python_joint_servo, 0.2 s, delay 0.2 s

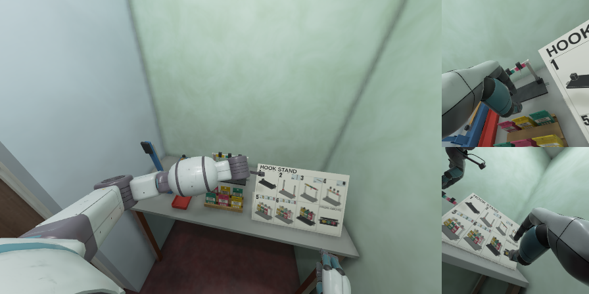R joints -23 19 -10 128 -90 -20 99, 471 -205 123, 86 -1 -51, 51 -1 86, 15, tips 21 33 153, 23 83 154, 8 54 93. L joints 58 43 -62 114 12 -93 77, 699 195 196, 21 13 -97, -90 -36 -24, 13, tips 21 -34 153, 23 -82 155, 8 -54 93. Torso joints 562. Base. Head 23 32. Camera 119 35 744, 78 33 -53, 39 -92 0
right.servo_j([-0.409, 0.327, -0.166, 2.238, -1.566, -0.342, 1.721])
right.gripper.move(0.015)
right.move_thumb(0.021, 0.033, 0.153)
right.move_index(0.023, 0.083, 0.154)
right.move_middle(0.008, 0.054, 0.093)
left.servo_j([1.013, 0.746, -1.078, 1.989, 0.212, -1.626, 1.340])
left.gripper.move(0.013)
left.move_thumb(0.021, -0.034, 0.153)
left.move_index(0.023, -0.082, 0.155)
left.move_middle(0.008, -0.054, 0.093)
torso.move(0.562)
base.move(0.000, 0.000, 0.000)
head.move(0.402, 0.558)

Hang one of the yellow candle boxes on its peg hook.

right.servo_j([-0.407, 0.325, -0.166, 2.240, -1.563, -0.342, 1.716])
right.move_index(0.022, 0.084, 0.154)
right.move_middle(0.008, 0.054, 0.092)
left.servo_j([0.899, 0.782, -1.121, 2.102, 0.097, -1.651, 1.475])
left.gripper.move(0.014)
left.move_index(0.023, -0.081, 0.155)
torso.move(0.561)
